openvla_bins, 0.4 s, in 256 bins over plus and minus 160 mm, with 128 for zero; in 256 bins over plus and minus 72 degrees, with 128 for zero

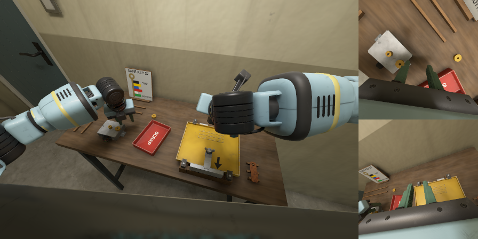R 109 -43 464, 6 -14 99, 95 30 -1, 26. L -247 4 662, -7 49 87, 95 -24 21, 43. Base. Camera 1421, 0 -66 -75

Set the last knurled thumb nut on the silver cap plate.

128 128 128 128 128 128 60 171 108 140 154 124 136 99 128 128 128
